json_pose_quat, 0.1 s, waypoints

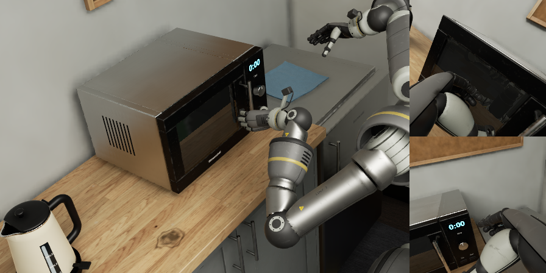R 506 -74 1258, 49 62 -62, 81 -58 5, 81, tips 13 -10 103, 18 89 104, 3 90 105, -11 90 102, -24 88 86. L 608 145 1125, 71 -63 -32, -66 -75 3, 39, tips 12 -13 104, 18 -65 105, 3 -65 105, -10 -66 102, -23 -68 92. Camera -306 1286 2056, 58 -59 -57, -77 -63 -13
{"right": {"position": [0.506, -0.074, 1.258], "rotation": [0.177, -0.795, -0.421, -0.399], "gripper": 0.081, "thumb": [0.013, -0.010, 0.103], "index": [0.018, 0.089, 0.104], "middle": [0.003, 0.090, 0.105], "ring": [-0.011, 0.090, 0.102], "little": [-0.024, 0.088, 0.086]}, "left": {"position": [0.608, 0.145, 1.125], "rotation": [0.216, 0.764, -0.278, 0.540], "gripper": 0.039, "thumb": [0.012, -0.013, 0.104], "index": [0.018, -0.065, 0.105], "middle": [0.003, -0.065, 0.105], "ring": [-0.010, -0.066, 0.102], "little": [-0.023, -0.068, 0.092]}}

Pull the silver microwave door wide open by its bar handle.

{"left": {"position": [0.615, 0.099, 1.089], "rotation": [0.221, 0.742, -0.293, 0.561], "thumb": [0.013, -0.013, 0.104], "middle": [0.003, -0.066, 0.105], "little": [-0.023, -0.067, 0.092]}}
